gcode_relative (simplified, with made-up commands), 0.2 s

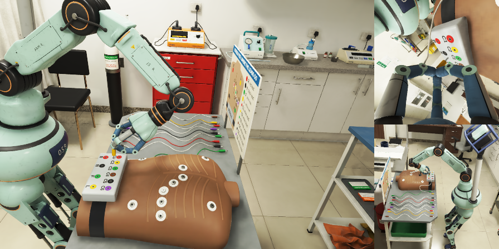R 354 -209 178, -78 -21 -58, 44 -85 -29, 0, tips 0 -9 133, 7 3 131, -6 5 133. Base. Camera 538 -828 631, 5 86 -50, 100 -2 6

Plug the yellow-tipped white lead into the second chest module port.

G91 G1 X0.0 Y0.1 Z-0.6
